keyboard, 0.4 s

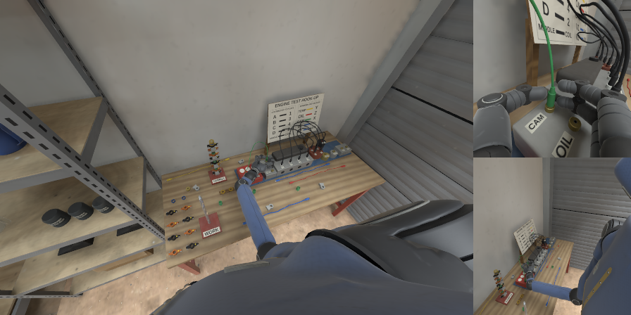R 236 917 799, 58 15 80, 82 -7 -57, 16, tips 0 -20 158, 15 18 160, -15 19 160. Base. Camera 1011, 0 75 66, 100 0 0

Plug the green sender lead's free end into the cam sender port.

> r2 w1 k1 j1 x1
